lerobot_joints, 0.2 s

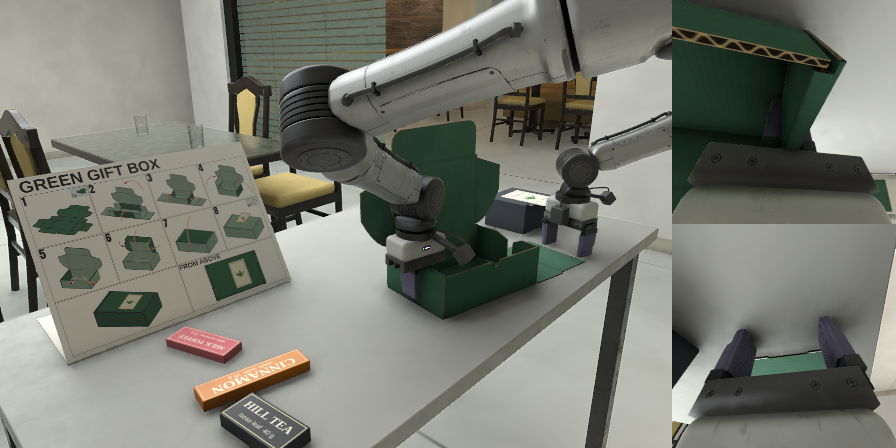R joints 58 40 -92 85 66 -66 -42, 507 -236 12, 0 0 -100, -100 -6 0, 78. L joints 69 37 -108 94 68 -61 70, 476 194 29, 0 0 -100, -8 100 0, 9. Torso joints 414. Base. Camera -226 707 458, 84 -43 -33, -46 -89 -3
{"right_j1.pos": 58.1, "right_j2.pos": 39.5, "right_j3.pos": -92.3, "right_j4.pos": 85.4, "right_j5.pos": 65.7, "right_j6.pos": -66.0, "right_j7.pos": -41.8, "right_grip.pos": 83, "left_j1.pos": 68.5, "left_j2.pos": 37.1, "left_j3.pos": -108.0, "left_j4.pos": 93.8, "left_j5.pos": 68.4, "left_j6.pos": -61.4, "left_j7.pos": 69.5, "left_grip.pos": 9, "t1.pos": 414.0, "forward.pos": 0.0, "left.pos": 0.0, "turn_left.pos": 0.0}

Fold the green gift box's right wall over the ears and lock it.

{"right_j1.pos": 58.0, "right_j2.pos": 39.5, "right_j3.pos": -92.3, "right_j4.pos": 85.6, "right_j5.pos": 65.1, "right_j6.pos": -65.8, "right_j7.pos": -40.9, "right_grip.pos": 83, "left_j1.pos": 68.1, "left_j2.pos": 37.0, "left_j3.pos": -108.2, "left_j4.pos": 93.3, "left_j5.pos": 68.1, "left_j6.pos": -60.9, "left_j7.pos": 69.5, "left_grip.pos": 7, "t1.pos": 413.2, "forward.pos": 0.1, "left.pos": -0.1, "turn_left.pos": 0.0}
